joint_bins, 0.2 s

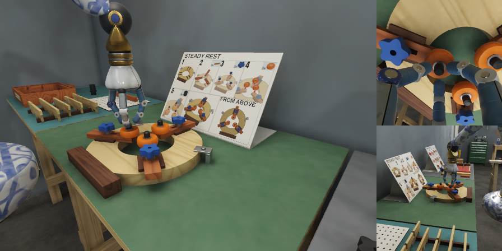R joints -33 24 -47 117 24 48 38, 450 -42 94, 1 1 -100, 40 -92 -1, 25, tips 0 -21 147, 18 10 147, -18 10 147. Torso joints 536. Base. Camera 191 -551 279, 65 67 -35, 71 -70 -1

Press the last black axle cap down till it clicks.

131 131 131 129 132 124 125 44 128 128 128 128 128 128 128 128 128 128 128 128 128
